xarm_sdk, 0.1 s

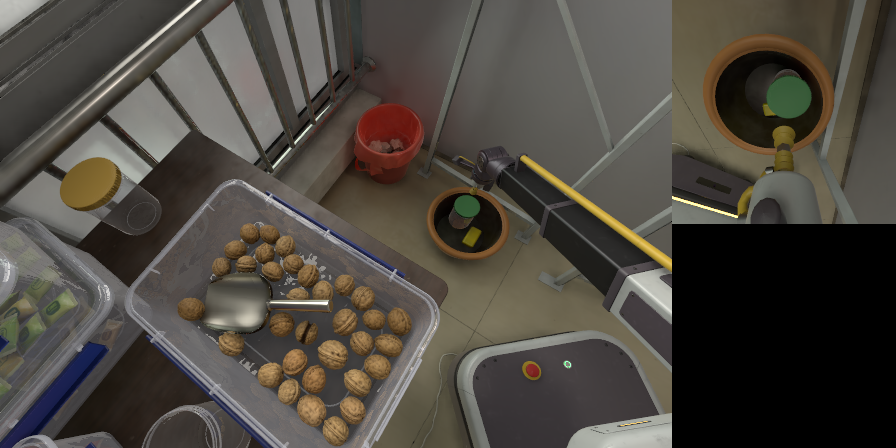R 765 27 258, 0 0 -100, 79 -61 0, 40. Camera 293 472 1279, 40 3 -91, -16 -98 -10
arm.set_servo_cartesian([764.9, 27.4, 258.4, -179.9, 0.0, 52.1])
arm.set_gripper_position(850)

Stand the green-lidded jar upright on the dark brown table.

arm.set_servo_cartesian([765.2, 16.6, 214.7, -180.0, 0.1, 52.1])
